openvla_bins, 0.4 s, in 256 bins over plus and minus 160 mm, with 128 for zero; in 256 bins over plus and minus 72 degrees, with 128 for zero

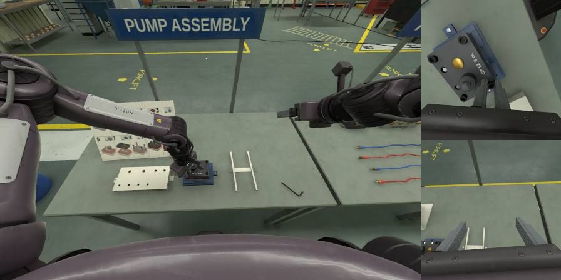R 280 -89 462, -8 -11 99, 99 -9 7, 92. L -106 148 636, 0 62 78, -55 66 -52, 12. Base. Camera 674, 0 -62 -78

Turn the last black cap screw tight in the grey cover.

128 128 128 128 128 128 213 128 128 128 128 149 154 62 128 128 128
